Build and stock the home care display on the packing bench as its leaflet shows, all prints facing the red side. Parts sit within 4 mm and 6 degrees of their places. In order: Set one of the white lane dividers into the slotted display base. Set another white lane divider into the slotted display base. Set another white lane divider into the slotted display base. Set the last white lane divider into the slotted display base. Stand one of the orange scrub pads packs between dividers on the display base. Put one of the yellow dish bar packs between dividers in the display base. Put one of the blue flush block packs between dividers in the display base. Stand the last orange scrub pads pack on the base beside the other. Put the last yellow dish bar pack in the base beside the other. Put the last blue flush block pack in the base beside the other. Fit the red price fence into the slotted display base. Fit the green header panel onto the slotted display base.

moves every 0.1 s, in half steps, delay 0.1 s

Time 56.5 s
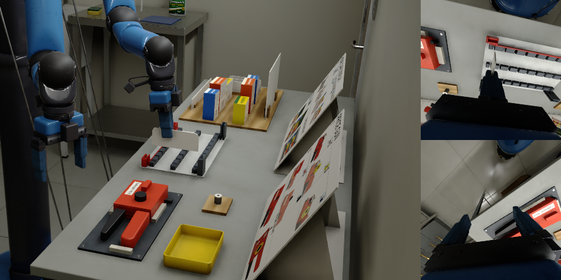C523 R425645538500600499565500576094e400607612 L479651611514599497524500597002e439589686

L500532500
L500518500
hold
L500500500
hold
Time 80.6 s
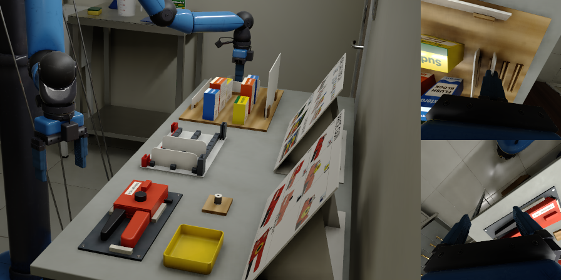C523 R425645538500600499565500576094e400607612 L537659790500600500524500597002e463593758

L490410469
L483414452500500500500
L474430434502500494500
L469446419502500488500
L465462412503500486500
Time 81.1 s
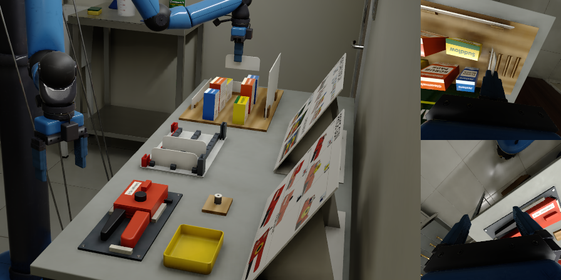C523 R425645538500600499565501576094e400607612 L533637779503600501523498597002e458597753

L463474406501500485500
L464486403500502487500
L465494401499502491500
L463500398495500496500
L465506399494500498500
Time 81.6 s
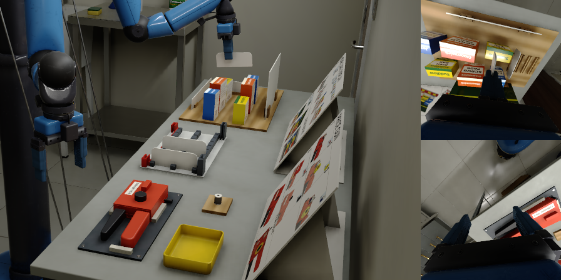C523 R425645538500600499565500576094e400607612 L523630753515599503524493597002e442605741

L465510399494500500500
L465510399493500502500
L463510398495500502500
L464510396495502502500
L466512397494502504500
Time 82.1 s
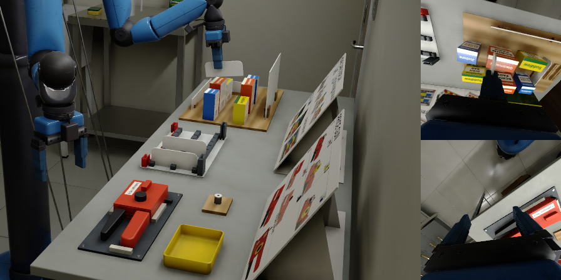C523 R425645538500600499565500576094e400607612 L513632725516599499523497597002e432608736

L467512400494500504500
L465512399496500505500
L466512397495500507500
L468514398497500508500
L468518398499500508500
